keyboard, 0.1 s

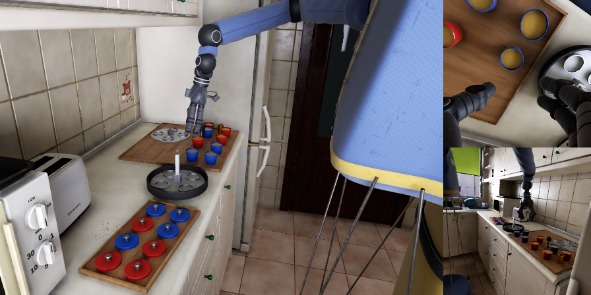R -110 406 1192, -22 97 -5, 21 0 -98, 64, tips 0 -44 176, 15 43 178, -15 42 178. Base. Camera 1462, 2 38 93, 100 -4 0

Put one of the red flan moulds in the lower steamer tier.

> d3 f8 w21 q3 l1
